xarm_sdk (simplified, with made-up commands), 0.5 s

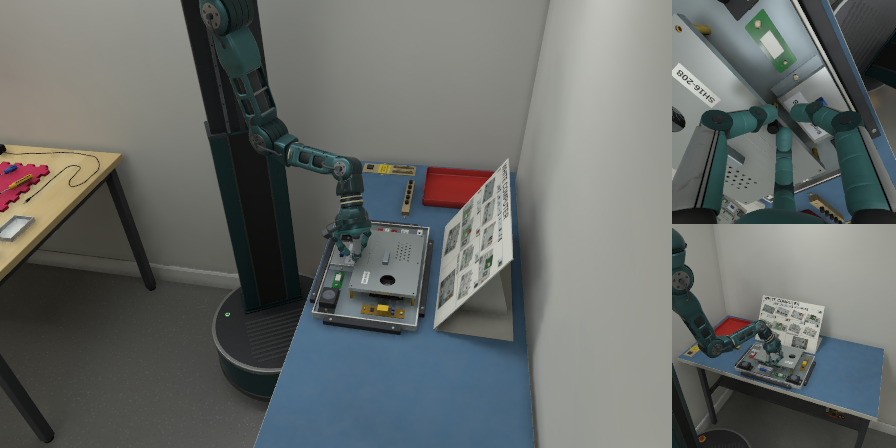R 416 195 69, -2 -1 -100, -99 12 2, 19, tips 0 -17 151, 15 9 151, -16 9 151. Base. Camera 1478 -141 1043, -76 21 -62, 30 95 -5
arm.set_servo_cartesian([415.8, 194.7, 69.4, 178.9, -0.8, -96.7])
arm.set_gripper_position(107)
arm.move_thumb(0.0, -16.9, 150.7)
arm.move_index(14.7, 8.5, 151.4)
arm.move_middle(-16.5, 9.5, 150.7)
base.move(0.0, 0.0, 0.0)

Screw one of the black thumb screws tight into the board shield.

arm.set_servo_cartesian([421.6, 207.2, 70.0, 180.0, 0.1, -71.0])
arm.set_gripper_position(113)
arm.move_thumb(0.0, -17.2, 152.1)
arm.move_index(11.6, 6.9, 151.9)
arm.move_middle(-17.8, 10.5, 152.3)
base.move(0.2, 0.0, 0.1)
